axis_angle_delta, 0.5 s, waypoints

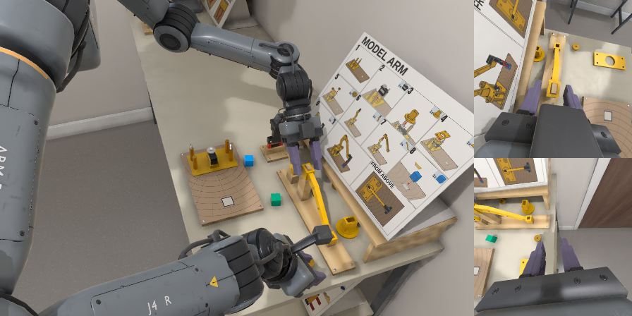R 375 -407 156, 63 12 -77, 19 -98 0, 32. L 502 -134 121, 1 -64 -77, -100 -2 0, 46. Base. Camera 140 -680 793, 21 67 -71, 95 -30 1

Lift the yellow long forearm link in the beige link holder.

right position: 0.0 0.0 0.0
left position: 0.0 -0.6 -0.7; rotation: 0.10 -0.75 0.66 0.2
base: 0.0 0.0 0.0
